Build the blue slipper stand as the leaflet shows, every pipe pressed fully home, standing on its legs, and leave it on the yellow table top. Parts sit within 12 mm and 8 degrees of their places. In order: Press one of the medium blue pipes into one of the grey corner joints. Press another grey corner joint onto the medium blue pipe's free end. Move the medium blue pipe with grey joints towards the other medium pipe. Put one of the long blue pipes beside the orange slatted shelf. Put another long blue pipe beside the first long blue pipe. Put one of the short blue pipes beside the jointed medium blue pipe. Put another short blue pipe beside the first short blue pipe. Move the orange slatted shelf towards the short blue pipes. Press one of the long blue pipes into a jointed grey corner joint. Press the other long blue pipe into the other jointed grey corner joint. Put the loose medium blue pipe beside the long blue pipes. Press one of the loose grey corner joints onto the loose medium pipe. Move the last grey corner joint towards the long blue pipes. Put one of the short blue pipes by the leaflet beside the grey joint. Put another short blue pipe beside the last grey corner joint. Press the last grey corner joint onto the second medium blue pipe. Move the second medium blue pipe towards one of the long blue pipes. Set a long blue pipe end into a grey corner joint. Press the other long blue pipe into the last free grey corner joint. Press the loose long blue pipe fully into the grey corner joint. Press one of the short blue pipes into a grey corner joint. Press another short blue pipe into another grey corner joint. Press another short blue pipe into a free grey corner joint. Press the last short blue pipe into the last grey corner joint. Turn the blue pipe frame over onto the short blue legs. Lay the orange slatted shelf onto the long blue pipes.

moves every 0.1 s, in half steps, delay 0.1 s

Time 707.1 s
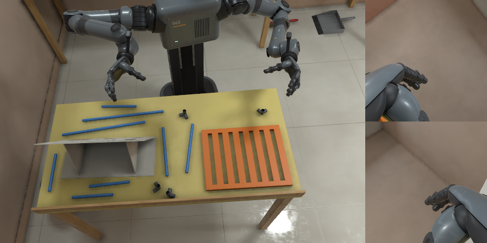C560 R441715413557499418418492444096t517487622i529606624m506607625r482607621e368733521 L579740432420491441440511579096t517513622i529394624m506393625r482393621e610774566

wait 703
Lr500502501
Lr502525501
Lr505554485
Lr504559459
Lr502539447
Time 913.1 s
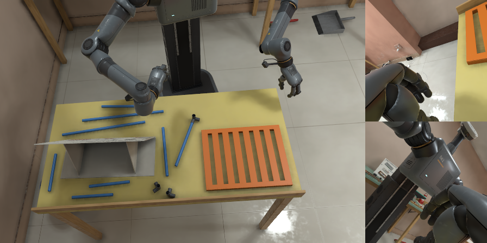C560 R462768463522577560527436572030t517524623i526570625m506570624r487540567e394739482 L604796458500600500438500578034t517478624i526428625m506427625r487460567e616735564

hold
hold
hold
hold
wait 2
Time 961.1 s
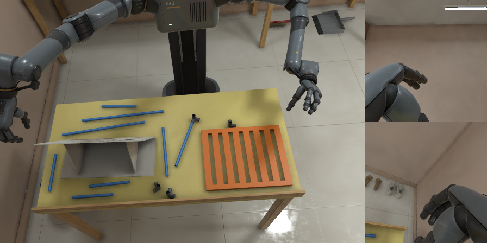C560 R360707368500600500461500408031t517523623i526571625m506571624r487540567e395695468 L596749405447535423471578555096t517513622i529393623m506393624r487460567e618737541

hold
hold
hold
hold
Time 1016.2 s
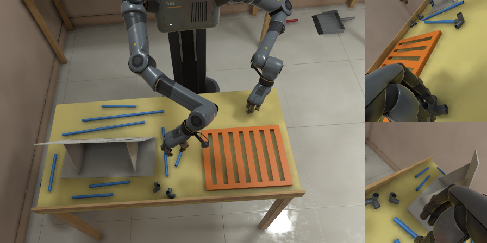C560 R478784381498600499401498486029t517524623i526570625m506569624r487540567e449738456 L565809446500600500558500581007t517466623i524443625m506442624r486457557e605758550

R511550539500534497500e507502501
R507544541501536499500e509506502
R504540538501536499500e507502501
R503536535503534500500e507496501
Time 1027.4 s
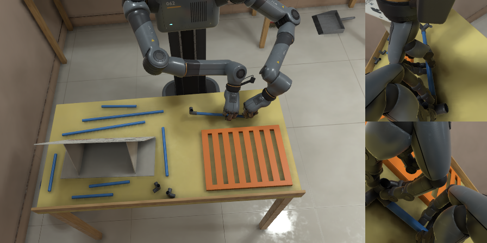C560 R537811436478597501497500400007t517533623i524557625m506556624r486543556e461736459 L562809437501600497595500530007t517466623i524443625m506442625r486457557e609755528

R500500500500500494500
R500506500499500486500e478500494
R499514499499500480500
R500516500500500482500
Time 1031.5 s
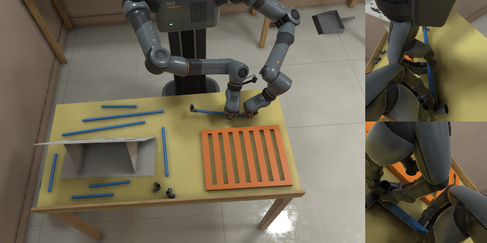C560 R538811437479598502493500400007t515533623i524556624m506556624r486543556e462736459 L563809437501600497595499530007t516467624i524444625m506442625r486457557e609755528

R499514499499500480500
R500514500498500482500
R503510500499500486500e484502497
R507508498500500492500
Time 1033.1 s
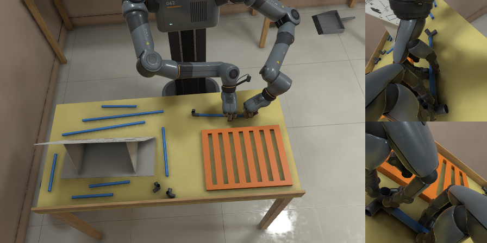C560 R540814437501600500493500400009t515531623i524557625m506557623r487541561e454739458 L563809438501600497595499530007t516467624i524444625m506442625r486457557e609754528

Rt505532487i499483493m500487494r500500497
Rt505531487r500500497
Rr500500497
Rr500500497
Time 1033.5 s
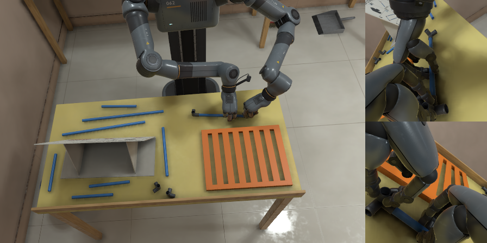C560 R540814437501600500493500400006t515533623i524556625m506556623r487541561e454739458 L563809438501600497595499530007t517467624i524444625m506442625r486457557e609754528

Rt505530487
hold
Rr500501499
hold
R500504500501502501500
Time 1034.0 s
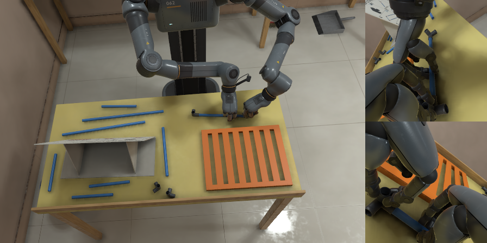C560 R540814437501600500493500400006t515533623i524556625m506556623r487541558e454739458 L563809438501600497595499530007t517467624i524444625m506442625r486457557e609754528

R499504501501504501500r500501499
R500502503500506500500
hold
R499502501500504500500
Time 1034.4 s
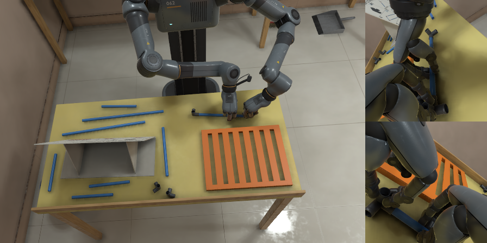C560 R540814437501600500490500400006t515534623i524556625m506556624r486542557e455740458 L563809437501600497595499530007t517466624i524444625m506442625r486457557e609754528

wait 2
R500502500
hold
Lt504476490i499510496m500511494
Lt505470487i499513495m500514493
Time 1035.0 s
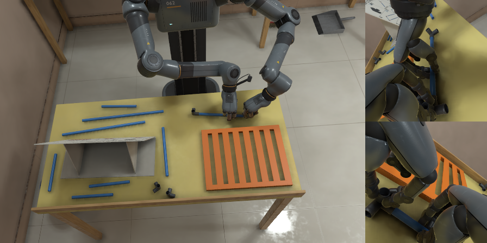C560 R539814437501600500489500401006t515534623i524556625m506556624r486542557e455740458 L563809437501600497595499530007t517466623i524444625m506442625r486457557e609754528

R503500500 L500506500t505470486i499514494m500515492
R506500500 L499508501
R508502500
R510502498 L497510500
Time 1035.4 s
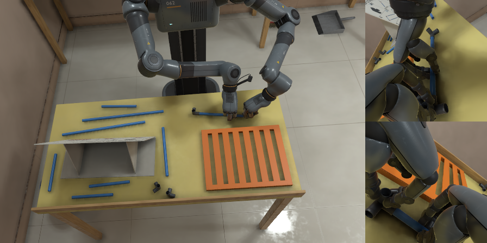C560 R540814437501600500489500401006t515534623i524556625m506556624r486542557e456740459 L563809437501600497595500530006t517466623i524444625m506442625r486457557e609754528

R511500499
R511500499 L496510502
R514500499
R514500499 L493510502
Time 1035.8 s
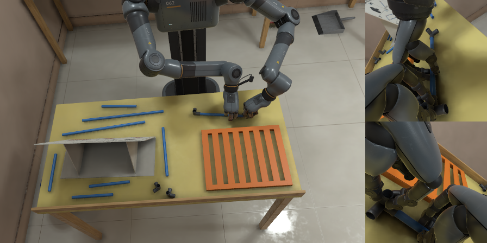C560 R541814437500600500488500401006t514534623i524556625m506556624r486542557e457740459 L563809437502600497595499530007t517467623i524445624m506443624r486457557e609755528

Rm500486493r500501500 Li499511495m500513493
hold
R510500501
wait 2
R507500501 L493508502
R503500503 L495508503
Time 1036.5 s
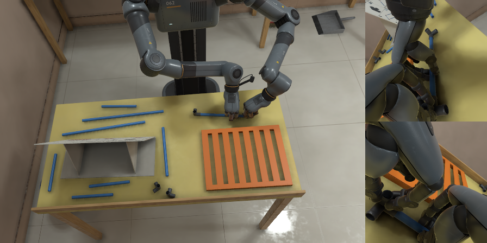C560 R542814437500600500488500401006t514534623i524556625m506556624r486543557e457740459 L563809437502600497595499530007t517468623i524446624m506444624r486457557e609755528

R497500503 L499506501
R493500502 L501504501
R490500502 L501504501
R489500501e494492495 L503504500
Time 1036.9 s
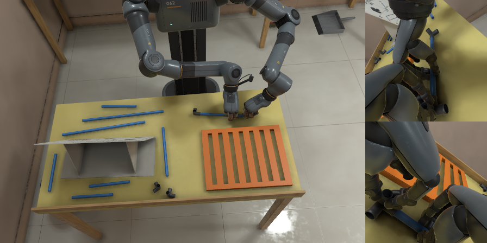C560 R541814437501600500489500401006t515534623i524556625m506556624r486543557e456740459 L563809437501600497595500530006t517466623i524444624m506442624r486457557e609754528

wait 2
Li499515494m500516492
hold
Rt504523491i499488495m500489494 Lt503478491i499511496m500512494
Rt501508498i500496499m500496499 Lt501492498i500504499m500504499
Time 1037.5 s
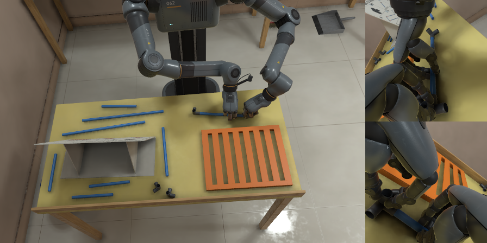C560 R540814437501600500489500401006t515534623i524556625m506556624r486543557e455739458 L563809438501600498595500530006t517465622i524443624m506441624r486457557e609754528

Rt500499500i500501500m500501500 Lt500501500i500499500m500499500
Rt500499500i500501500m500501500 Lt500501500i500499500m500499500
Rt500499500i500502500m500502500 Lt500502500i500499500m500499500
Rt499498500i500502500m500502500 Lt500502500i500498500m500498500
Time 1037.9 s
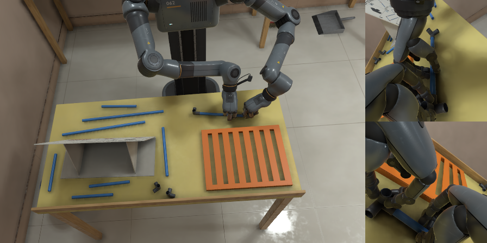C560 R540814437501600500489500401011t516531624i525558625m506558624r486543557e455739458 L563809438501600498595500530011t517467623i525441625m506439625r486457557e609754528

Rt500495500i501507500m500506500r500499501 Lt500505500i501493500m500495500r500501502
Rt500489500i501512500m500511500r500499505 L503504500t500511500i501486499m500488499r500501505
Rt501491500i501512500m500512501 Li502483500m500488499r500501505
Rt501495500r500499505 Lt500507501i501484500m500494500r500501506
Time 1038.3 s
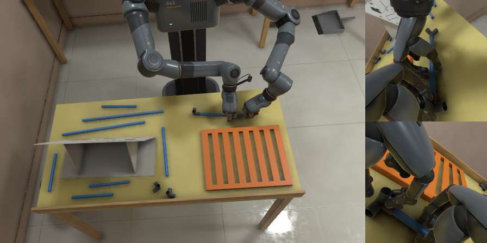C560 R540814437501600500489500401030t516522624i526569625m506569624r487542561e455739458 L563809438501600498595500530030t517476623i526432623m506428624r487458561e609754528

Rm500504500r500499505 Li501488501r500501505
Rr500499504 Lr500501504
Rr500499503 Li500501501m500501500
Rr500499502 Li499505501r500500501
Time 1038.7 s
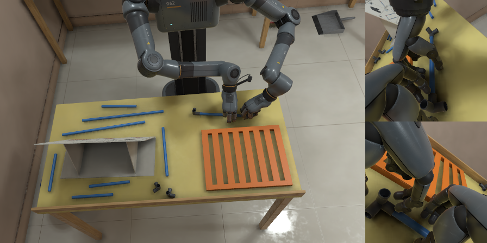C560 R540814437501600500489500401035t516521624i526572625m506572625r487541566e455739458 L563810437501600498595499530038t517479624i526421624m506427625r487460566e609754528

Li499507501
R500492500 L500494500i499506500
R500484500 L500484500i500505500
R499468499 L500470500i500502500
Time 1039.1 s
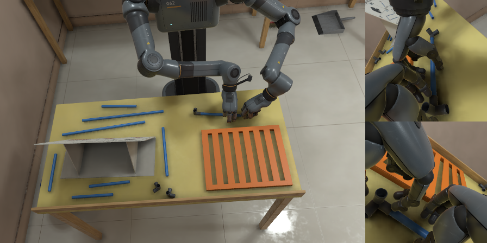C560 R540812437501600500489500401035t517521624i526573625m506572624r487540567e455739458 L563808437501600498595499530035t517479624i526428625m506428625r487460566e609754528

R496458499 L499460501i500500499
R499470499e486516504 L497472500i500499500
R499488499e486556522 Li500499500
R499500499499500501500e488572535
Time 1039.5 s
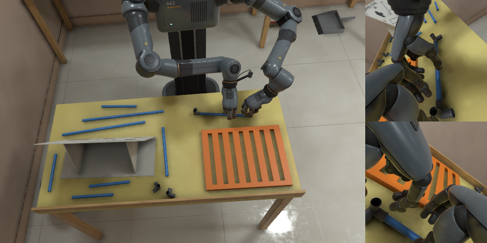C560 R539806437501600500489500401035t517521624i526573625m506572624r487540567e452743459 L563803438501600498595499530035t517479624i526428625m506428625r487460566e611752528

R499502499e492570539
R500502500e497568543
R499500499e498566547
Re503562551 L500498500
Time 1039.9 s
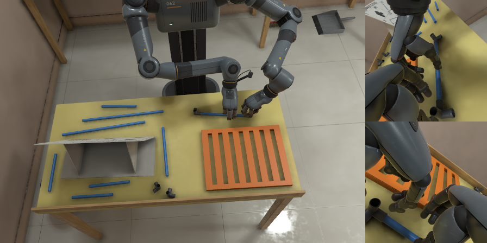C560 R539806437500600500489500401035t517521624i526573625m506572624r487540567e451757468 L563803437501600498595499530035t517479624i526428625m506428625r487460566e611752528

R497498497e504554549 L500496500t500497500i500503500m500502500
R484478491496496499500e487530526 L494484500497496503500t500495499
R468454482493492499500 L487470502495490506500t500498500i500502500
R447444472489486498500 L476470506494482510500m500501500
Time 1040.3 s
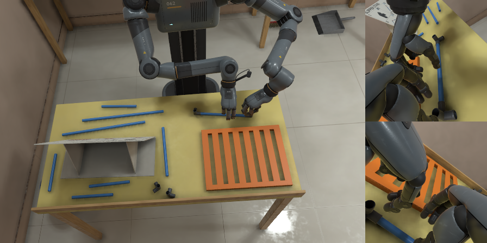C560 R536801435501600497492498400035t517521624i526573625m506572624r487540567e448764474 L562799438499600496594502533029t517476623i526430625m506429625r487460566e611752530

R433446464484480497500 L468478506494476513500m500501500
R423448458483478498500e401478482 L463486505491472516500
R420450455483476498500e397470486 L462492506490472515500
R421450454482476500500e394466496 L462492506488472516500
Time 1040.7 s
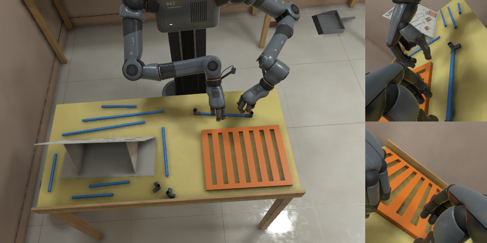C560 R521790426504599486508486401035t517521624i526573625m506572624r487540567e427759470 L554796438490599489585514551030t517477624i526430625m506430625r487460566e609755538

R420450455482476500500e396464506 L462492506488472516500
R418448454481478497500e396460514 L459492507490470518500
R418452456481478497500e396456523 L459494507491472516500
R416458462483476498500 L459496507494472513500
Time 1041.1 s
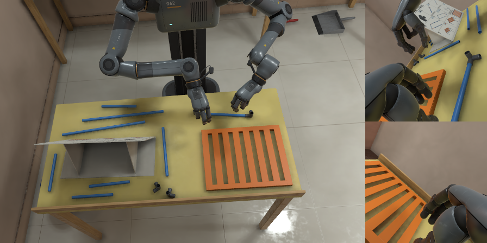C560 R503779416509596474525472407035t517521624i526573625m506572624r487540567e405751473 L545794439482596478570528566030t517477624i526430625m506430625r487460566e603762547

R412466470484476497500 L459500507498470509500
R404480484483476492500 L459504507503470503500
R401496500484476491500 L459508504510472498500
R396508512484476491500e407442602 L458512502512472495500
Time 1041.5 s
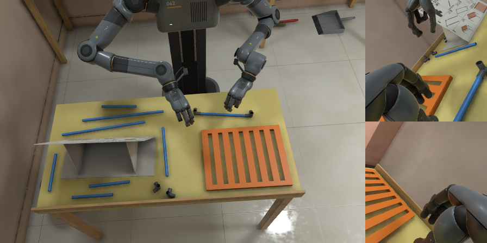C560 R484774412519592465540460417035t517521624i526573625m506572624r487540567e383741487 L537795440483596477553529580030t517477624i526430625m506430625r487460566e591772552

R393512517484476488500 L456512501515470492500
R393516520484476488500 L456512501518470492500
R393518520485476490500 L459514501518470492500
R392520519487474491500 L459516501518472492500
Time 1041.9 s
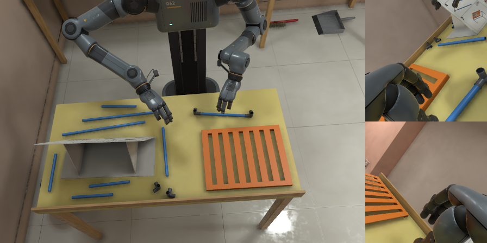C560 R462776416533585459551448431035t517521624i526573625m506572624r487540567e370733512 L528798441492599486534516593030t517477624i526430625m506430625r487460566e576781547

R391520520487476491500 L459514501517472493500
R396520517488480489500 L462512501515474492500
R410516514488482489500 L469510502514478494500
R437512508491488492500 L477508501510484495500
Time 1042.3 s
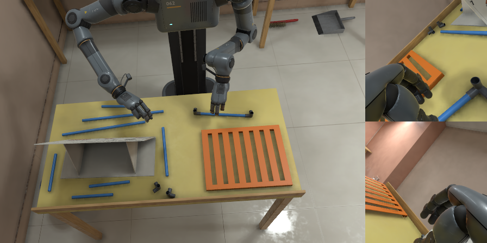C560 R441779420545579458558438447035t517521624i526573625m506572624r487540567e370739530 L520800442499600497516503599030t517477624i526430625m506430625r487460566e565785540

R459508504496494496500 L487506499505490497500
R480504501497498497500 L494502500
hold
R499502499 L500500500500500500500
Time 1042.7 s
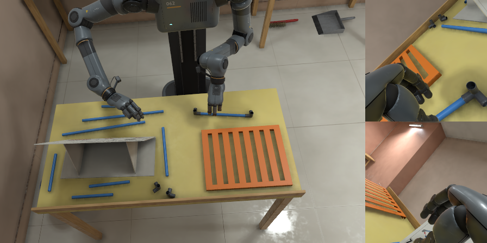C560 R436780421549576458558435450035t517521624i526573625m506572624r487540567e371741532 L518801442500600499511501599030t517477624i526430625m506430625r487460566e562786539

hold
hold
L503506500
L503514500
L503524500
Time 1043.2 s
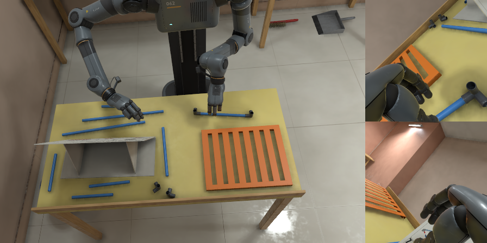C560 R436780421549576458558435450035t517521624i526573625m506572624r487540567e371741532 L519802442500600500511500599030t517477624i526430625m506430625r487460566e562785539

L503532500
L504538501
L504538501
L501532501
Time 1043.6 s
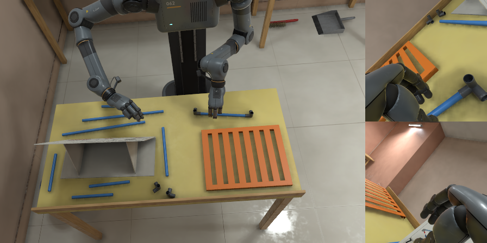C560 R436780421549576458558435450035t517521624i526573625m506572624r487540567e371741532 L519809441500600500511500599030t517477624i526430625m506430625r487460566e563785542

L500526500
L500520500
L500512500
L501510501
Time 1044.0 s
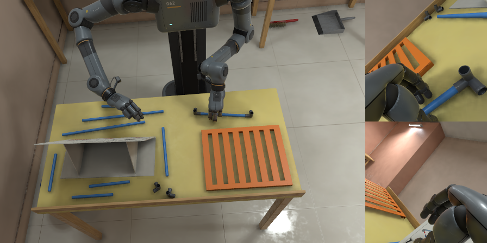C560 R436780421549576457558435450035t517521624i526573625m506572624r487540567e371741532 L519813441500600499511501599030t516477624i526430625m506430625r487460566e564785543

Lt501499500
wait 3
L500506500t501496500i500504500m500503500
Lt501494500i499506500m500505500
Lm500505500
